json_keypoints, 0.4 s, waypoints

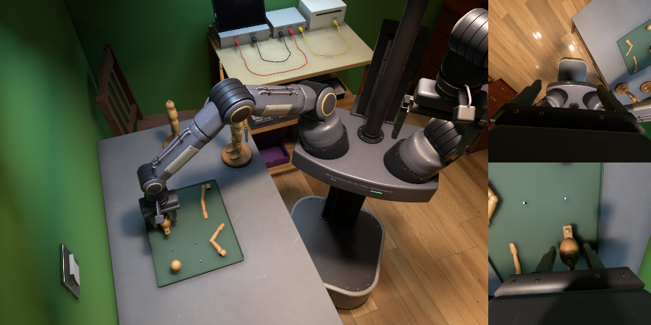R 478 -548 44, 0 0 -100, 64 -77 0, 54. L 371 71 547, 0 0 -100, 0 -100 0, 110. Base. Camera 971 -83 1088, -60 -23 -77, -35 94 -1
{"right": {"points": [477.3, -547.5, 163.9, 454.0, -519.3, 43.8, 501.2, -576.2, 44.0]}, "left": {"points": [371.1, 71.3, 667.0, 370.9, 6.4, 546.9, 370.9, 136.4, 547.0]}, "base": [0.0, 0.0, 0.000]}

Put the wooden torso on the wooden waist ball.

{"right": {"points": [477.6, -548.0, 163.6, 466.8, -535.0, 43.6, 488.5, -561.1, 43.6]}, "left": {"points": [371.1, 71.3, 667.0, 371.0, 6.3, 547.0, 371.0, 136.3, 547.0]}, "base": [-0.2, 0.0, 0.000]}
